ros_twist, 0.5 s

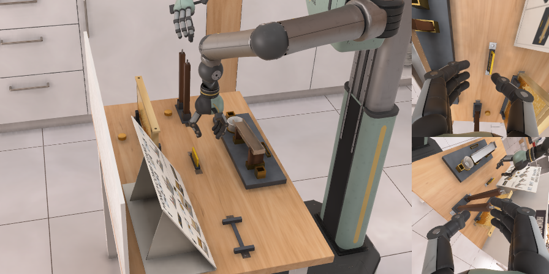R 472 -359 279, 5 75 -66, 48 56 68, 38, tips 0 -29 144, 23 27 146, 0 27 146, -23 27 146. L 504 52 132, 0 0 -100, 100 0 0, 40, tips 0 30 145, 23 -28 146, 0 -28 146, -23 -28 146. Base. Camera 962 1574 1266, -23 -78 -59, -96 26 3

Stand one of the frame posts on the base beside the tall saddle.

right_twist: {linear: {x: 0.053, y: -0.077, z: -0.100}, angular: {x: 0.53, y: 0.95, z: -0.66}}
right_gripper: {position: 0.037}
right_thumb: {thumb_x: 0.000, thumb_y: 0.000, thumb_z: 0.000}
right_index: {index_x: 0.000, index_y: 0.000, index_z: 0.000}
right_middle: {middle_x: 0.000, middle_y: 0.000, middle_z: 0.000}
right_ring: {ring_x: 0.000, ring_y: 0.000, ring_z: 0.000}
left_twist: {linear: {x: 0.000, y: 0.000, z: 0.000}, angular: {x: 0.00, y: 0.00, z: 0.00}}
left_gripper: {position: 0.040}
left_thumb: {thumb_x: 0.000, thumb_y: 0.000, thumb_z: 0.000}
left_index: {index_x: 0.000, index_y: 0.000, index_z: 0.000}
left_middle: {middle_x: 0.000, middle_y: 0.000, middle_z: 0.000}
left_ring: {ring_x: 0.000, ring_y: 0.000, ring_z: 0.000}
cmd_vel: {linear: {x: 0.000, y: 0.000}, angular: {z: 0.000}}
